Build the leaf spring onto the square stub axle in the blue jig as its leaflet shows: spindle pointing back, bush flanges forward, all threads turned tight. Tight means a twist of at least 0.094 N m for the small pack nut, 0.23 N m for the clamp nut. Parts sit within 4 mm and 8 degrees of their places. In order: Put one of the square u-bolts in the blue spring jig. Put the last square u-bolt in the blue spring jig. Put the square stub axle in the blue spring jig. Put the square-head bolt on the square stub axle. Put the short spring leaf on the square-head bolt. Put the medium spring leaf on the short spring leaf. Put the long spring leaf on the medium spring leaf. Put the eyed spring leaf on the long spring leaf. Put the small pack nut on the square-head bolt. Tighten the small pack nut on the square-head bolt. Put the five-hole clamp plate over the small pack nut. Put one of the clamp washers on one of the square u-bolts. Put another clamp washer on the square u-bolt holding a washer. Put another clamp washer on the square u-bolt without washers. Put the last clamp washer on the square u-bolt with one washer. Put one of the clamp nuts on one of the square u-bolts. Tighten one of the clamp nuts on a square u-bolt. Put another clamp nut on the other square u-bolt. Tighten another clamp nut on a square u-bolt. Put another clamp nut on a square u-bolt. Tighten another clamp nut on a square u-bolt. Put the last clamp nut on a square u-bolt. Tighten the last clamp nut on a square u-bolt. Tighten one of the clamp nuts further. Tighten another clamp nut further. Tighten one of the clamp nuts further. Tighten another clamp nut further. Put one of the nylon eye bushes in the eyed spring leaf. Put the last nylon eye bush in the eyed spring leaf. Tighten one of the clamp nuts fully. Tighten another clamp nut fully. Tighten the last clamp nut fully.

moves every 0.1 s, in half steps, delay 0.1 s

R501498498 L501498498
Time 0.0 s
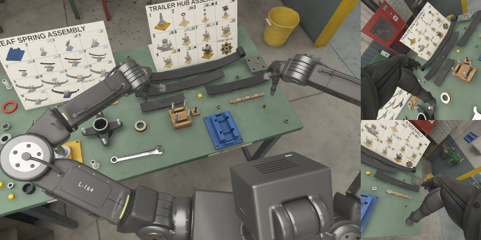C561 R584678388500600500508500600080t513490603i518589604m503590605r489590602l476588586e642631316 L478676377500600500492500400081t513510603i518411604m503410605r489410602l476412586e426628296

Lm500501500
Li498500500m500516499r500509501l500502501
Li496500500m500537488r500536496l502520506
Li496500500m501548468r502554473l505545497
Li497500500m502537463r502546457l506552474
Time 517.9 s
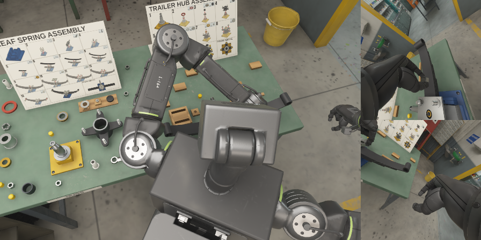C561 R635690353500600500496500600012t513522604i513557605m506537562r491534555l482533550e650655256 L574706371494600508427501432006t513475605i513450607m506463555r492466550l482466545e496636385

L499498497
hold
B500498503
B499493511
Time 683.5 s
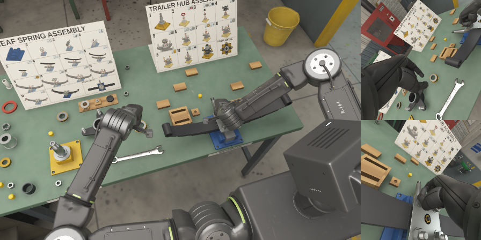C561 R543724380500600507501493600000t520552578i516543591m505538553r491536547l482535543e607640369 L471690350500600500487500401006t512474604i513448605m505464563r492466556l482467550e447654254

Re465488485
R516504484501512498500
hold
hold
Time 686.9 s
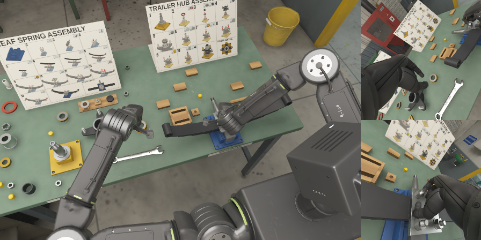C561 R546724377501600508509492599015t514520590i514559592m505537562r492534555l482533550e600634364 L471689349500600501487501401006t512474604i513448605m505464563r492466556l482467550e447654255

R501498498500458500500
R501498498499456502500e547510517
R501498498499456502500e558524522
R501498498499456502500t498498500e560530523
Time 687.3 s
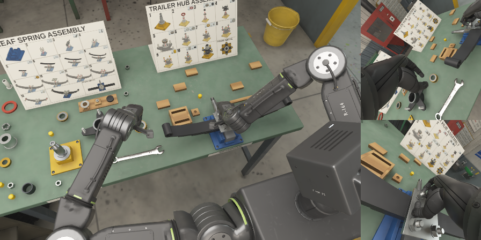C561 R546724377500600508489492599014t515521590i514558592m505537562r492534555l482533550e605633366 L471689349500600500487500401006t512474604i513448605m505464563r492466556l482467550e447654254

R501498498502454501500
R501496498502454501500e552522514
R499496497499456502500e553524512
R498498499499456502500t500501501
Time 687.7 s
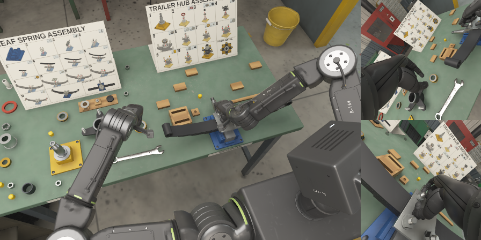C561 R545724378497600507463492592014t514520590i514558591m505537562r492534555l482533550e615637369 L471689349500600501487501401006t512474604i513448605m505464563r492466556l482467550e447654254

R498498499499456502500e548518507
R496498499500456500500e546520506
R496496501500460500500
R496496499500472500500m499500501
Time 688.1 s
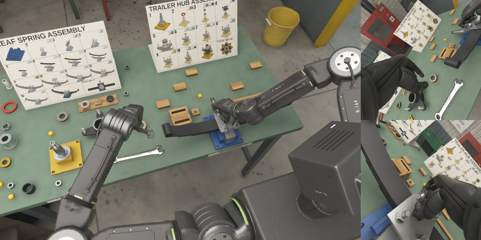C561 R545724378495600506437492577013t514520591i515556591m505536561r492534555l482533550e624640370 L472689349500600501487500401006t512474604i513448605m505464563r492466556l482467550e447654254

Ri500499500m499500502
R499500497
R499500497500498500500i499501501
Ri499502501
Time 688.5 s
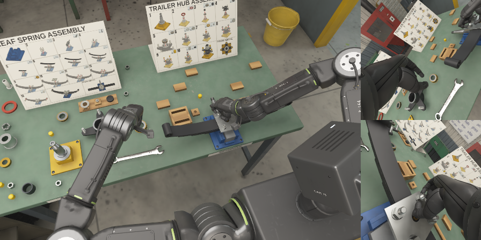C561 R545724379494600505428492569012t514521591i515555591m505536561r492534555l482533550e627641371 L471689349500600501487501401006t512474604i513448605m505464563r492466556l482467550e447654254

Rt501503500i500498501
Rt501505500i501495500m501501501
hold
Rt500504500i500499500
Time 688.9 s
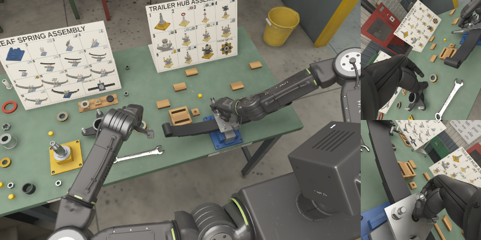C561 R545724379494600505427492568009t514523591i515554592m505536561r492534555l482533550e627641371 L472689349500600501487500401006t512474604i513448605m505464563r492466556l482467550e447654255

hold
Rt500502500
Rt500502498i501494497
Rt501512493i503485491m500500499r500500498l500500498
Rt503520486i505478484m500500497
Rt504523485i506477483r500500498l501500498
Ri506476483m500500497r500500498l501501498
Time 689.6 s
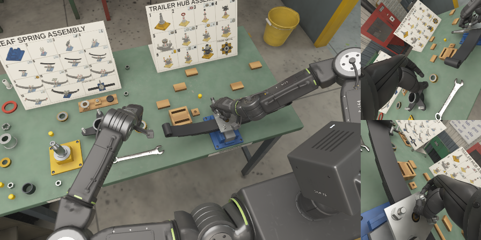C561 R545724379494600505427492568005t514527590i515552591m506537560r492534554l482533549e627641371 L471689349500600500487500401006t512474604i513448605m505464563r492466556l482467550e447654254

Rt504524485m500500497r500500498
Rt504524484i506476482r500500498l500500498
Rm500500497r500500498l500500498
hold
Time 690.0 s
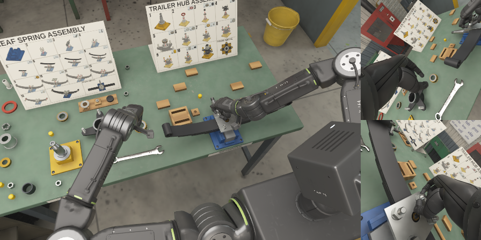C561 R545723379494600505427492568004t514527590i515553592m506537556r492534551l482533546e627640370 L471689349500600501487501401006t512474604i513448605m505464563r492466556l482467550e447654254

Rm500500498r500500498l500500498
hold
Rm500501499r500501498l500501498
hold
hold
hold
Rr500501499l500501499
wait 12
R499504497502512501500
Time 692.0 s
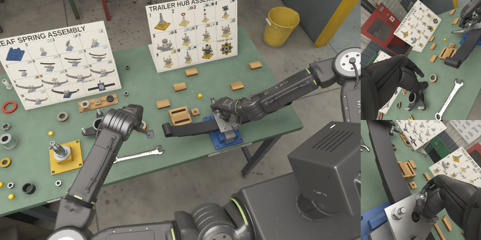C561 R545723379494600505427492568005t514527590i515553592m506538553r492536547l482535542e627640370 L471689349500600501487501401006t512474604i513448605m505464563r492466556l482467550e447654255

R499504497502522501500
R499504497500530500500
R499504497500532500500
R499504497500532500500
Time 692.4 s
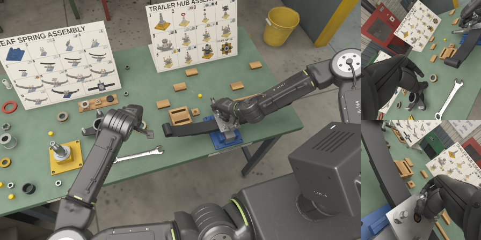C561 R544723378495600506436492577005t513527590i515553592m506538553r492536547l482535542e626642371 L471689349500600501487501401006t512474604i513448605m505464563r492466556l482467550e447654255

R501504498500532500500e470506501
R501504498500532500500
R501504498500532500500
R503504499500534500500
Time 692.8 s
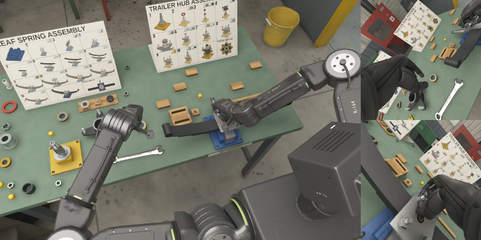C561 R544723378496600507451492587005t510527590i515553592m506538553r492536547l482535542e621643371 L471689349500600501487501401006t512474604i513448605m505464563r492466556l482467550e447654255

R503504499500534500500
R503504499500534500500e467506498
R504504499500532500500t511524483e462496494
R504504499500526500500
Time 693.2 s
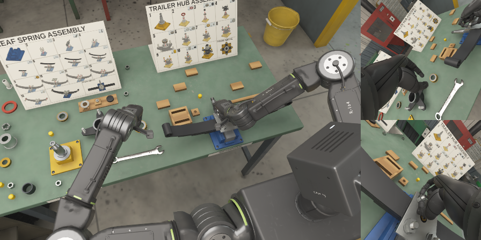C561 R544723378497600508468492595005t508527590i516553592m506538553r492536547l482535542e617644371 L471689349500600501487501401006t512474604i513448605m505464563r492466556l482467550e447654255

R504504499500520500500e471490493
R506504500500516500500
R506504500500514500500
R506504500500514500500
